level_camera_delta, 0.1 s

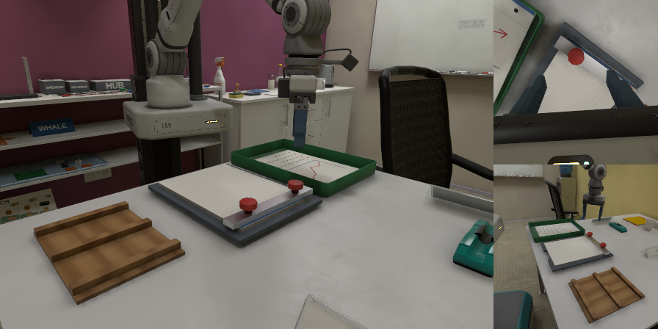R 107 155 641, 0 100 0, -11 0 -99, 80. Base. Camera 318, 0 32 95, 100 -1 0

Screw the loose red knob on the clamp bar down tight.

done
